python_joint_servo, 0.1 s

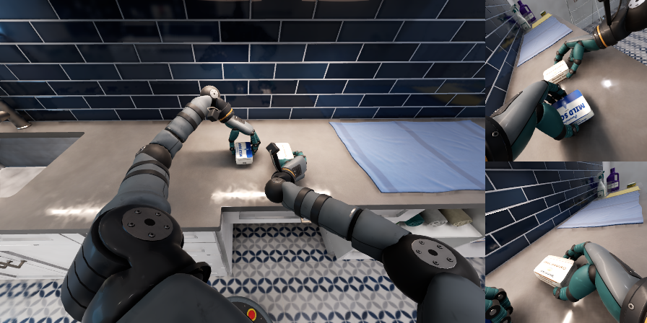R joints 83 -20 -114 66 -164 67 -11, 531 248 934, 50 67 -54, 84 -52 14, 59, tips 15 8 124, 23 85 125, 6 81 125, -10 43 56, -22 42 51. L joints 42 62 -17 71 95 -91 -45, 445 378 945, -12 -13 -98, -71 70 0, 56, tips 16 -11 124, 21 -82 126, 4 -82 125, -13 -81 121, -28 -80 109. Torso joints 708. Camera 113 61 1351, 50 49 -71, 70 -72 0
right.servo_j([1.447, -0.349, -1.987, 1.148, -2.865, 1.171, -0.195])
right.gripper.move(0.059)
right.move_thumb(0.015, 0.008, 0.124)
right.move_index(0.023, 0.085, 0.125)
right.move_middle(0.006, 0.081, 0.125)
right.move_ring(-0.010, 0.043, 0.056)
right.move_little(-0.022, 0.042, 0.051)
left.servo_j([0.741, 1.089, -0.290, 1.232, 1.654, -1.596, -0.790])
left.gripper.move(0.056)
left.move_thumb(0.016, -0.011, 0.124)
left.move_index(0.021, -0.082, 0.126)
left.move_middle(0.004, -0.082, 0.125)
left.move_ring(-0.013, -0.081, 0.121)
left.move_little(-0.028, -0.080, 0.109)
torso.move(0.708)

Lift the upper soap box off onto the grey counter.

right.gripper.move(0.044)
right.move_thumb(0.016, 0.022, 0.124)
right.move_index(0.023, 0.078, 0.125)
right.move_middle(0.006, 0.073, 0.123)
right.move_ring(-0.011, 0.043, 0.056)
right.move_little(-0.021, 0.041, 0.051)
left.servo_j([0.724, 1.087, -0.288, 1.221, 1.657, -1.591, -0.814])
left.gripper.move(0.041)
left.move_thumb(0.016, -0.034, 0.121)
left.move_index(0.021, -0.070, 0.125)
left.move_middle(0.004, -0.073, 0.124)
left.move_ring(-0.012, -0.079, 0.121)
left.move_little(-0.028, -0.079, 0.109)
